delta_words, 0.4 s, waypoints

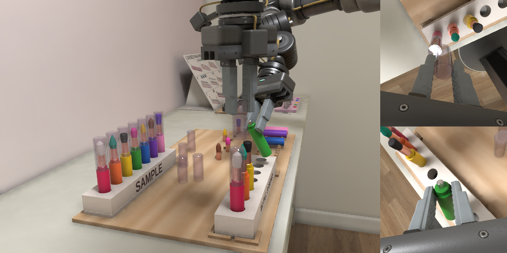R 133 178 709, -40 73 -55, -62 23 75, 22. L 75 97 525, 0 100 0, 87 0 50, 23. Base. Camera 315, -1 24 97, 100 4 0

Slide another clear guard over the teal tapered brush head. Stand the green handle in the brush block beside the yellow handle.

R left 13 down 1 near 51 tipnear 6 ccw 10 tipleft 15 close 10 L right 0 tipaway 0 close 4 B500500500
